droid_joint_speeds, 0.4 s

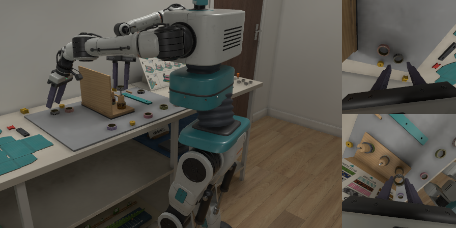R joints 99 16 -105 86 -73 70 139, 465 2 939, -5 17 -98, -95 -30 0, 41. L joints 83 15 -103 46 74 -60 57, 714 197 862, 40 13 -91, -30 95 0, 56. Torso joints 386. Base. Camera -456 1039 1359, 49 -79 -38, -85 -53 2

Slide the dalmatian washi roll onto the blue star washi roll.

[-0.06, -0.02, -0.03, -0.02, -0.05, -0.05, 0.00, 0.71, -0.04, -0.02, 0.00, -0.03, -0.02, 0.03, 0.00, 0.56, 0.000, 0.000, 0.000, 0.000]
